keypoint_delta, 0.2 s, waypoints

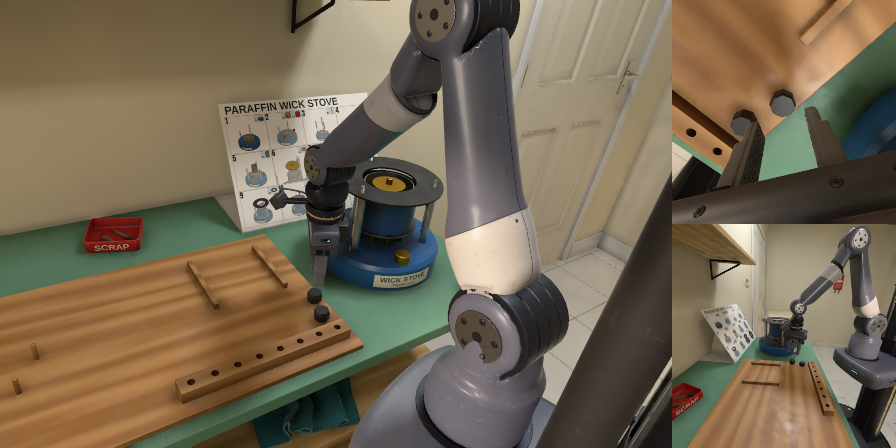R 24 565 762, 0 100 0, -10 0 100, 40. Base. Camera 650, 5 51 86, 99 -10 0

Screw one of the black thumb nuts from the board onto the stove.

R500511500500500499498500499
